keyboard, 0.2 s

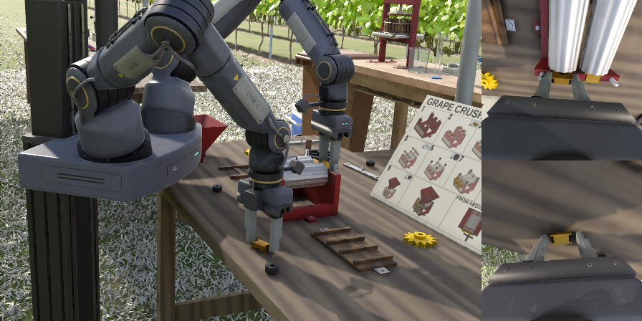R 62 498 1169, 0 100 0, 71 0 -70, 54. L 226 400 1431, 0 100 0, -40 0 92, 37. Base. Camera 519, 1 27 96, 100 -4 0

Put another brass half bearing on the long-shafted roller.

R> w1 L> x10
